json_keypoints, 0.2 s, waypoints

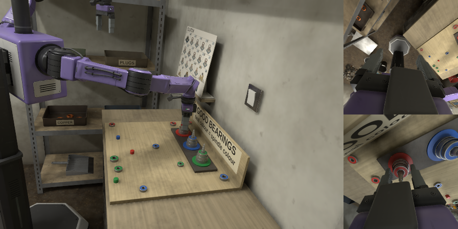R 548 -510 934, 0 -1 -100, -78 -63 0, 52. L 492 50 1316, 0 0 -100, 0 -100 0, 94. Base. Camera -412 -1122 1481, 74 54 -40, 62 -78 11
{"right": {"points": [547.3, -508.9, 1053.9, 575.4, -486.8, 933.8, 519.6, -532.2, 934.0]}, "left": {"points": [492.1, 50.2, 1436.4, 492.2, -6.7, 1316.4, 492.2, 107.3, 1316.4]}, "base": [0.0, 0.0, 0.000]}

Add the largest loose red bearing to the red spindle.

{"right": {"points": [547.8, -508.1, 1073.7, 573.4, -486.9, 953.6, 522.6, -530.6, 953.7]}, "left": {"points": [492.0, 50.5, 1436.4, 492.0, -6.5, 1316.4, 492.0, 107.5, 1316.4]}}
